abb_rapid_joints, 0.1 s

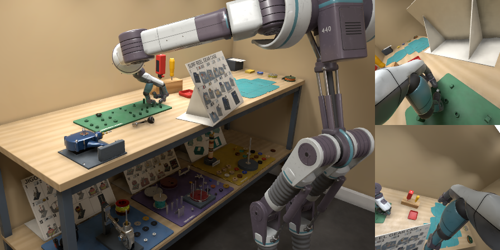R joints 119 21 -63 112 70 -114 81, 597 67 567, 0 0 -100, 100 0 0, 119, tips 21 -14 152, 30 130 154, 6 130 155. L joints 82 55 -80 73 120 -69 -78, 684 362 15, -16 -4 -99, -9 100 -2, 5, tips 24 -39 133, 26 -76 135, 9 -54 93. Torso joints 500. Base. Camera -923 989 584, 83 -42 -37, -44 -90 3
T_ROB_R: MoveAbsJ [119.1,20.8,-62.6,112.1,69.9,-113.8,80.7], vmax, fine, tool0;
T_ROB_R: g_MoveTo 119.0;
T_ROB_R: Set_thumb [21.3,-13.6,151.9];
T_ROB_R: Set_index [29.9,129.6,153.6];
T_ROB_R: Set_middle [5.8,130.3,154.5];
T_ROB_L: MoveAbsJ [82.0,55.0,-80.4,72.5,120.2,-69.3,-78.2], vmax, fine, tool0;
T_ROB_L: g_MoveTo 5.4;
T_ROB_L: Set_thumb [24.2,-39.5,133.2];
T_ROB_L: Set_index [26.4,-76.3,135.5];
T_ROB_L: Set_middle [8.8,-54.4,92.8];
Set_torso [500.3];
Set_base [0.0,0.0,0.0];

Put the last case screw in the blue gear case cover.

T_ROB_R: Set_thumb [21.2,-13.5,151.9];
T_ROB_L: g_MoveTo 0.1;
T_ROB_L: Set_thumb [24.2,-44.5,133.2];
T_ROB_L: Set_index [27.4,-71.3,135.5];
T_ROB_L: Set_middle [8.8,-54.7,92.3];
Set_base [-0.1,0.0,0.0];
